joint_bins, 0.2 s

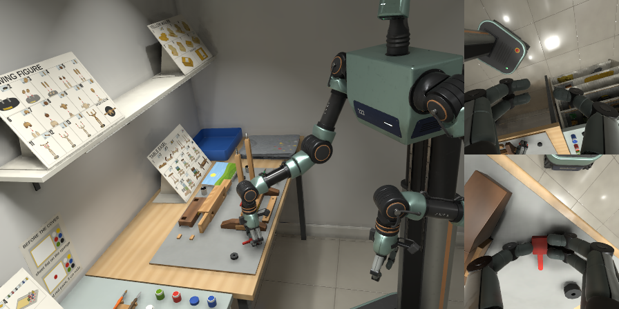R joints 22 -1 56 0 -76 -94, 528 -225 8, 3 1 -100, -7 100 1, 19, tips 0 -21 129, 12 15 130, -12 15 130. L joints -21 24 133 25 -104 -129, 306 281 178, 7 -4 -100, 83 55 3, 32, tips 0 25 130, 12 -24 131, -12 -24 131. Torso joints 874. Base. Camera 843 981 992, -21 -88 -42, -94 30 -15

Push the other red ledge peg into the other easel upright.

128 128 128 128 128 128 6 128 129 128 128 126 128 128 126 128 128 128 128 128 128 128 64 128 128 128 128 128 128 128 128 128 128 128 128 128
